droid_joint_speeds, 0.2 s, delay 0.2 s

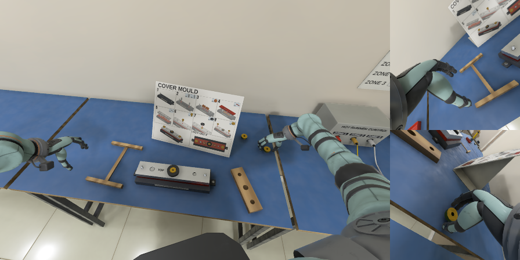R joints 24 52 -10 49 119 -89 -65, 440 -490 16, 0 0 -100, 48 88 0, 44, tips 12 11 105, 20 68 106, 5 68 105. L joints 48 75 -56 107 78 -49 41, 500 273 172, 1 -6 -100, -92 39 -4, 70, tips 13 2 104, 20 -81 105, 5 -81 106. Torso joints 320. Base. Head -16 45. Camera 99 -23 649, 64 -19 -74, -27 -96 1

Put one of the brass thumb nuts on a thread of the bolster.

[0.00, 0.00, 0.00, 0.00, 0.00, 0.00, 0.00, 0.58, 0.000, 0.010, 0.000, 0.000, -0.010, 0.000, 0.000, -0.010, 0.000, 0.00, 0.00, 0.00, 0.00, 0.00, 0.00, 0.00, 0.14, 0.000, 0.000, 0.000, 0.000, 0.000, 0.000, 0.000, 0.000, 0.000, 0.000, 0.000, 0.000, 0.00, 0.00, 0.00]
